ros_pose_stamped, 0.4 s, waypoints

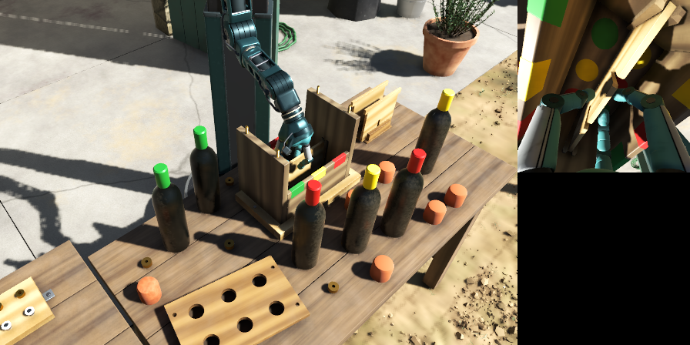R 409 209 112, 0 2 -100, -71 -70 -1, 32, tips 0 -24 152, 20 12 152, -22 13 152. Base. Camera 1359 162 1037, -69 -4 -72, -6 100 0
pose: {position: {x: 0.4092, y: 0.2089, z: 0.1124}, orientation: {x: -0.922, y: 0.387, z: 0.005, w: 0.010}}
gripper: {position: 0.0321}
thumb: {thumb_x: 0.0000, thumb_y: -0.0244, thumb_z: 0.1520}
index: {index_x: 0.0204, index_y: 0.0118, index_z: 0.1518}
middle: {middle_x: -0.0217, middle_y: 0.0125, middle_z: 0.1520}
base: {forward: 0.0000, left: 0.0000, turn_left: 0.000}

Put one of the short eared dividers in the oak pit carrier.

pose: {position: {x: 0.4021, y: 0.2235, z: 0.1955}, orientation: {x: -0.947, y: 0.322, z: 0.005, w: 0.004}}
gripper: {position: 0.0338}
thumb: {thumb_x: 0.0000, thumb_y: -0.0258, thumb_z: 0.1520}
index: {index_x: 0.0215, index_y: 0.0128, index_z: 0.1524}
middle: {middle_x: -0.0218, middle_y: 0.0130, middle_z: 0.1526}
base: {forward: 0.0001, left: 0.0000, turn_left: 0.000}
